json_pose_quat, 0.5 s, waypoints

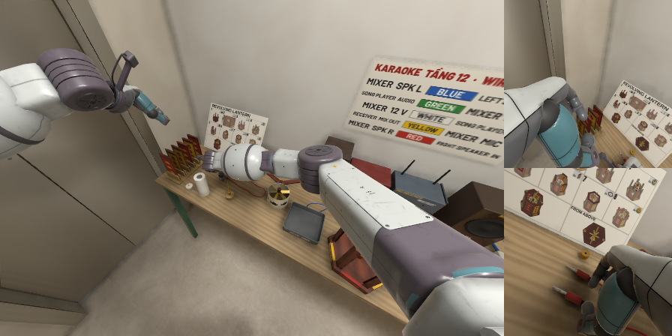R 772 136 27, 5 8 -100, 80 -60 -1, 15, tips 24 33 133, 26 83 135, 9 55 93. L 646 297 460, 36 -43 -83, -76 -65 1, 15, tips 24 -33 133, 26 -83 135, 9 -54 93. Base. Head 0 45. Camera 120 -1 743, 71 0 -71, 0 -100 0
{"right": {"position": [0.772, 0.136, 0.027], "rotation": [0.024, -0.892, -0.449, -0.039], "gripper": 0.015, "thumb": [0.024, 0.033, 0.133], "index": [0.026, 0.083, 0.135], "middle": [0.009, 0.055, 0.093]}, "left": {"position": [0.646, 0.297, 0.460], "rotation": [0.127, 0.867, -0.402, 0.267], "gripper": 0.015, "thumb": [0.024, -0.033, 0.133], "index": [0.026, -0.083, 0.135], "middle": [0.009, -0.054, 0.093]}, "base": [0.000, 0.000, 0.000], "head": [-0.001, 0.784]}

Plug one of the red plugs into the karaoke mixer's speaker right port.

{"right": {"position": [0.780, 0.149, -0.002], "rotation": [0.026, -0.888, -0.456, -0.045], "thumb": [0.024, 0.034, 0.133]}, "left": {"position": [0.647, 0.297, 0.460], "rotation": [0.128, 0.867, -0.402, 0.267], "index": [0.026, -0.083, 0.136]}, "head": [-0.002, 0.784]}
